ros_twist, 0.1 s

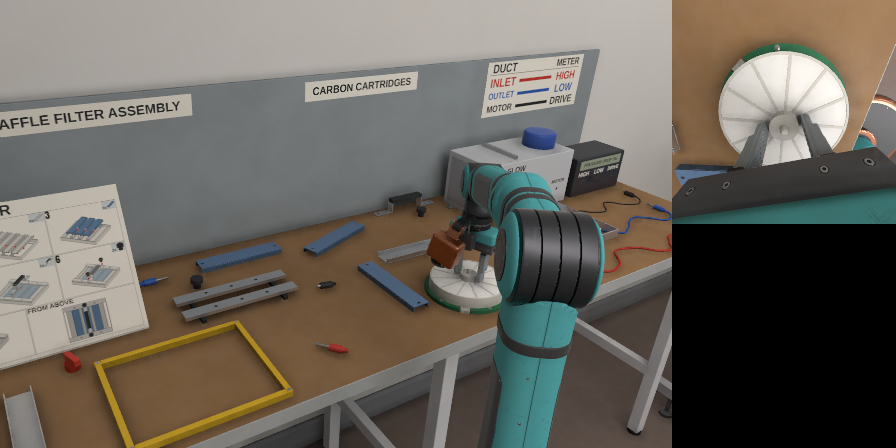R 381 -474 49, 0 0 -100, -100 1 0, 46. Base. Camera -129 664 743, 56 -70 -44, -77 -64 4

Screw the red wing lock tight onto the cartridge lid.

twist: {linear: {x: 0.005, y: -0.003, z: 0.084}, angular: {x: 0.00, y: 0.00, z: 0.00}}
gripper: {position: 0.046}
cmd_vel: {linear: {x: 0.000, y: 0.000}, angular: {z: 0.00}}
